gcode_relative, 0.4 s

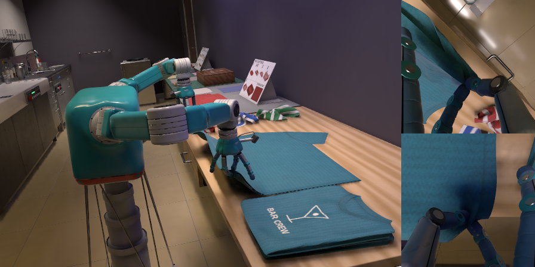R 400 -340 884, 0 1 -100, -72 -70 0, 0, tips 0 -6 120, 76 0 122, 0 6 118, -75 0 122. L 349 190 981, 0 1 -100, -100 1 0, 0, tips 0 6 121, 83 0 119, 0 -6 121, -75 0 122. Base. Camera 144 -1403 1357, 15 95 -29, 98 -19 -11

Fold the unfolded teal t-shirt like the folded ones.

T1 G91 G1 X0.4 Y0.0 Z-0.2
T2 G91 G1 X0.5 Y0.0 Z-0.2
M100 (base) -29.1 0.0 0.0
